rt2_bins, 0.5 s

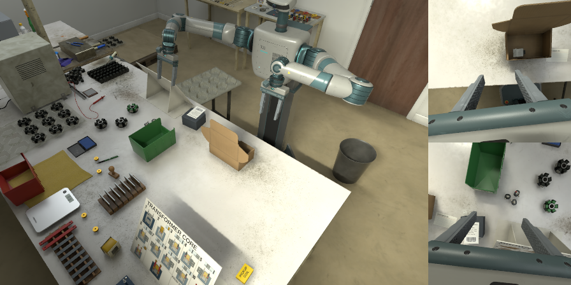R 555 -461 1107, 27 0 -96, -2 -100 -1, 110. L 471 196 1121, 14 0 -99, 0 -100 0, 75. Base. Camera 1500 664 2015, -55 -44 -71, -62 78 -1

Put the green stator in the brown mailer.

0 128 130 129 128 128 128 35 128 130 128 128 128 128 107 131 91 132
